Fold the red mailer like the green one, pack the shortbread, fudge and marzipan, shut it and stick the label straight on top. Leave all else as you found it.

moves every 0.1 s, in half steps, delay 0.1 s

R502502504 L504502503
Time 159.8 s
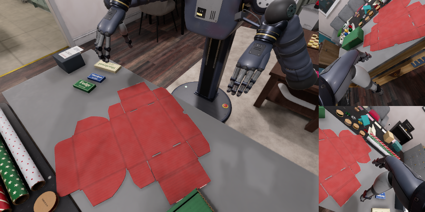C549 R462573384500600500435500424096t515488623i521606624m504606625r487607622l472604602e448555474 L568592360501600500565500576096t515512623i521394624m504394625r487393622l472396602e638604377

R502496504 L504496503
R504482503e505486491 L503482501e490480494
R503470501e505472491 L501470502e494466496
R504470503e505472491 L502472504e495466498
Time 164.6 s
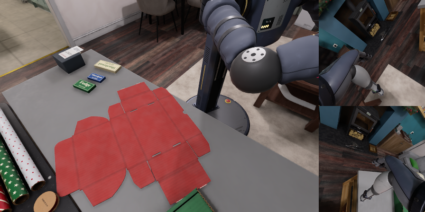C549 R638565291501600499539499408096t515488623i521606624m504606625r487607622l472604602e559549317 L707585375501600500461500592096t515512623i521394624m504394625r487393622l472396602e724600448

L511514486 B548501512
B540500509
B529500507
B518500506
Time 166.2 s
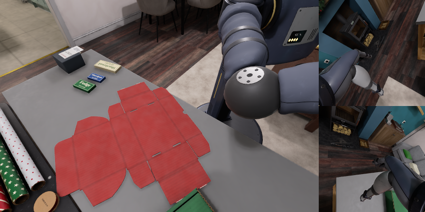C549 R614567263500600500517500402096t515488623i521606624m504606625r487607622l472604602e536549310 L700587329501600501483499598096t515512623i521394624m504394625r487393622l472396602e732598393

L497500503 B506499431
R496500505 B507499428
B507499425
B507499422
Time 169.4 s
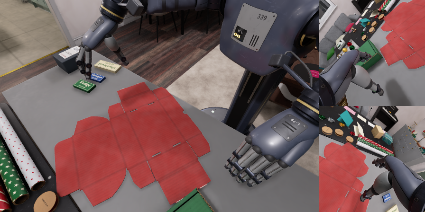C549 R460567351500600500412500453096t515488623i521606624m504606625r487607622l472604602e480549439 L550587290501600499588500547096t515512623i521394624m504394625r487393622l472396602e621598280

E453524
E443530
E454524
hold
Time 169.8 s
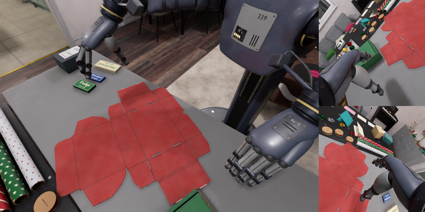C549 R460567351500600500412500453096t515488623i521606624m504606625r487607622l472604602e480549439 L550587290501600499588500547096t515512623i521394624m504394625r487393622l472396602e621598280

hold
hold
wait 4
Lm500503500
Li498500500m500520498r500513502l500503502
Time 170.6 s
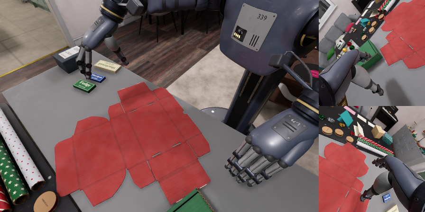C549 R460567351500600500412500453096t515488623i521606624m504606625r487607622l472604602e480549439 L550587290501600499588500547096t515512623i521394624m504394625r487393622l472396602e621598280

Li496500500m500547483r500540494l502524507
Li495500500m502555459r502561468l506556494
Lm502538454r503550450l507560465
Li498500500m502515468r502524457l504537454
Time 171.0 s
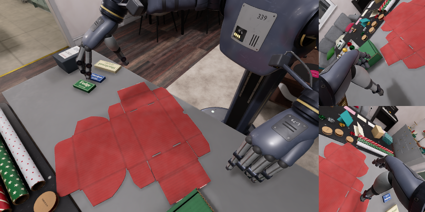C549 R460567351500600500412500453096t515488623i521606624m504606625r487607622l472604602e480549439 L550587290501600499588500547075t515512623i517395624m505450596r488449603l476440605e621598280

Lr501505479l501508467
Ll500499486
Lm500500499r500500495l501499495
Rm500497500 Lr500499495
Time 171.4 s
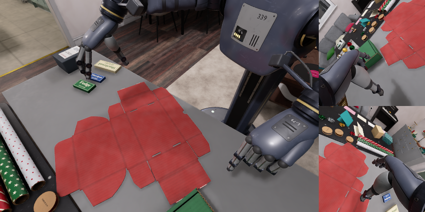C549 R460567351500600500412500453096t515488623i521606624m504606625r487607622l472604602e480549439 L550587290501600499588500547071t515512623i515395624m506457575r490461571l478461562e621598280

Ri498500500m500480498r500487501l500497502
Ri496500500m500453483r500460494l502476507 Ll500500499
Ri495500500m502445459r502439468l506444494
Rm503462454r503450451l507440465
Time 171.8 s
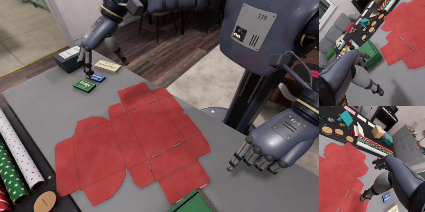C549 R460567351500600500412500453084t515488623i518605624m504569616r487577620l473588609e480549439 L550587290501600499588500547072t515512623i515394624m506457575r490460566l479461560e621598280

Ri498500500m502485468r502476457l504463454
Rr501495479l501492467
Rl500501486
R504502502t500501500i500498500m500500499r500501494l501501495 Lt500498500i500501500
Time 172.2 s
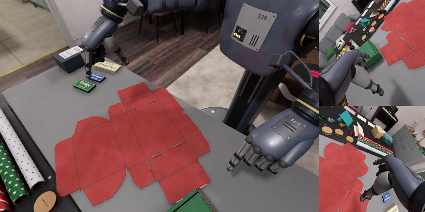C549 R460567351500600500412500453072t515488623i515605624m506543575r490539571l478539564e480549439 L550587290501600499588500547072t515512623i515394624m506457575r490460566l479461559e621598280

R528522506499500502500t500510501i500490501r500501495 L488506509500510500500t500490501i500509501e495486488
R563550513498502504500t500513501i500487501 L467512523500526500500t500491501i500509501e499470477
R585564516498502504500t500514499i500485494l500500499 L457514529500534500500t500492501i500509501e496462473
R589566516498502504500t500512493i500486487 L454514530500536500500t500494501i500507501e489464474
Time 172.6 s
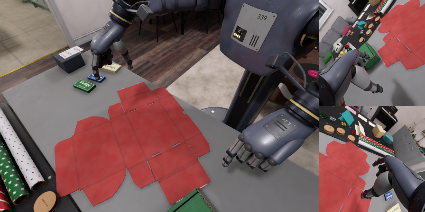C549 R469574352498600499412498453055t515499624i516593625m506544575r490540566l479539560e480555441 L545588293501600499594499535058t515503624i516403625m506457575r490460566l479461559e623593276

R586568517498502504500t500513486i500487484 L453516529501536503500t500498500i500502500e474480486
R587568515498500504500t501511485i501491489 L452516531501536503500t500499500
R587568515498500504500t500505491i500497495 L453516532502536501500
R587568515499502502500t500505495i500498499 L453514532502536501500
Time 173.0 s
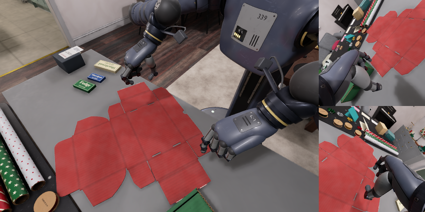C549 R488588356495600497411494454030t516515610i516576608m506544575r490540566l479539559e482565440 L534591299501600499600499509053t515500625i516407625m506457575r490460566l479461559e616591274

R587568515499502502500i500498499m500500499e509528480 L452514531501534503500
R587568515498502504500t500499499i500499500m500500499e504508475 L453516529499534502500
R587570515498502504500t500501499m499500500e504504468 L454516530500536500500
R583576515m500500501e507506461 L453516532502536501500
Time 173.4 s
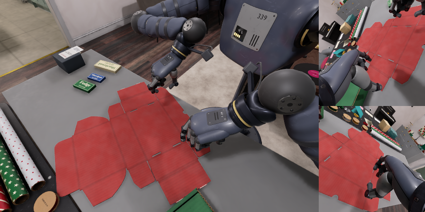C549 R506603359492600495411491456027t516517607i516575608m506544574r490540566l479539559e484569433 L523595306501600499598499482053t515500625i516406625m506457575r490460566l479461559e606593277

R560582512501500503500e508514472 L452514531501534503500
R533584506e510530494 L453514529501534503500
R514560503500500500500e507524508 L453514532502536501500
R505524503 L453516532500536500500
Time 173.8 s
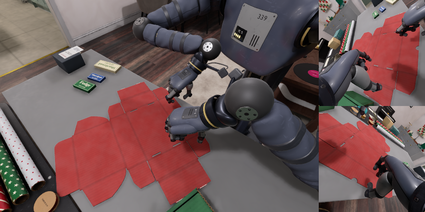C549 R517621361490599496411489456026t516519606i516575608m506544575r490540566l479539559e486574429 L512598312500600499590500456053t515500625i516406625m506457575r490460566l479461559e595594280

L453516532500534500500
L454514530500534500500
L452516531501536503500
R502502501 L448518533501538503500
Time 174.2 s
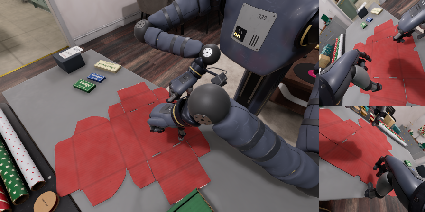C549 R517622361491599495411489456026t516519606i516575608m506544575r490540566l479539559e486574429 L501601319501600499574499433053t515500625i516406625m506457575r490460566l479461559e582593284

L451524533500536500500
L457530529500532500500
L472544519501522503500
L488558509499510502500
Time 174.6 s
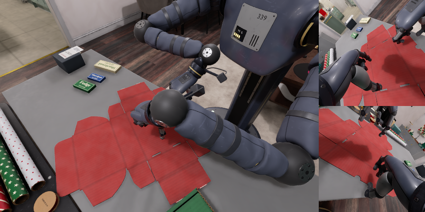C549 R517622361491599495411489456026t516519606i516575608m506544575r490540566l479539559e486574429 L490607326501600500554499416053t515500625i516406625m506457575r490460566l479461559e573592290

L498546504500504500500
L502520501
hold
hold
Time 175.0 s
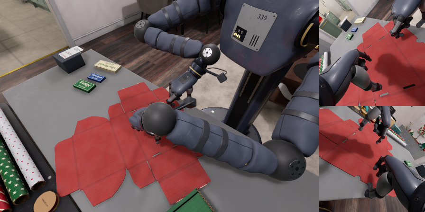C549 R517622361491599495411489456026t516519606i516575608m506544575r490540566l479539559e486574429 L489615326500600500551500414053t515500625i516406625m506457575r490460566l479461559e573594291

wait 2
R504502502
R505502503 L505500503
hold
R504502500
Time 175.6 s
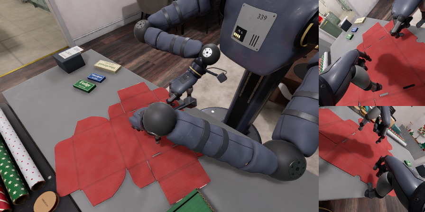C549 R517622361491599495411489456026t516519606i516575608m506544575r490540566l479539559e486574429 L489614326500600500552500414053t515500625i516406625m506457575r490460566l479461559e573594291

hold
hold
R502512501 L502528501
R502520501 L500552500
R500522500 L500556500
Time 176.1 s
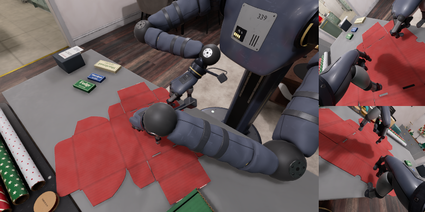C549 R517623361491599495411490456026t516519606i516575608m506544575r490540566l479539559e487576429 L490619326501600500552500414053t515500625i516406625m506457575r490460566l479461559e575596292

R500522500 L501546498
L502538501
R502506501 L504536500i499500500
L505538498t499498500
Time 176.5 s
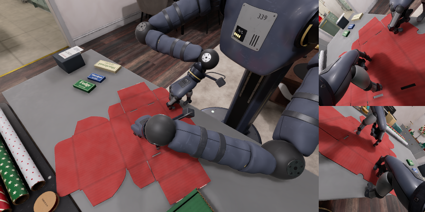C549 R517626361490599495411489456026t516519606i516575608m506544575r490540566l479539559e487577430 L489625326499600500552500414055t515502624i515407625m506457575r490460566l479461559e576598293

L504540497
Lt500497500
Lt500496501i500499501
Lt500495501
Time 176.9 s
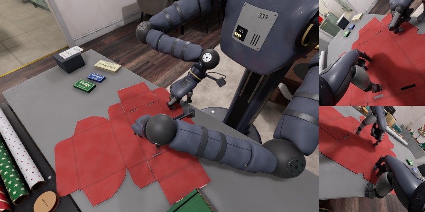C549 R517627361490599495411489456026t516519606i516575608m506544575r490540566l479539559e487577430 L489625326499600500551501414055t515502624i515408625m506457575r490460566l479461559e576598293

hold
R496504498 L504540497i500498500
R493504496 Lt500494501
Lt499494501
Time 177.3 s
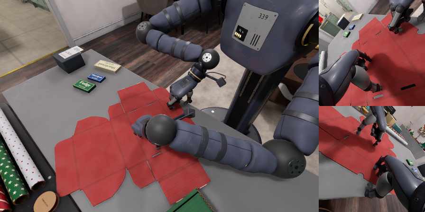C549 R517627361490599495411489456026t516519606i516575608m506544575r490540566l479539559e487577430 L489625326499600500551501414054t515502624i515408626m506457575r490460566l479461559e576598293

hold
hold
R496516498 L504542497t500492501i500504500m500500499r500500499l500500499
R493526496 L503544499t500488501i500508501m500500497r500500497l500500497
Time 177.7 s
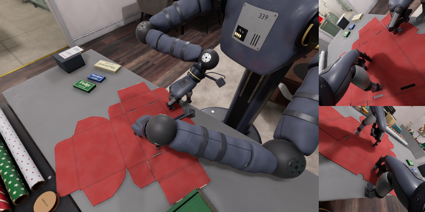C549 R517627361490599495411489456026t516519606i516575608m506544575r490540566l479539559e487577430 L489625326499600500551501414054t515501624i515407626m506457574r490460566l479461559e576598293

R488526493 Lt500486501i500511501l501500497
R484520491 L504546497t500487501i500509501m500500497r500500497
R480518491500500500500 Lt500488501i500508501m500500497r500500497l501499498
R478518490498500504500e495490504 Lm500500497l501500498
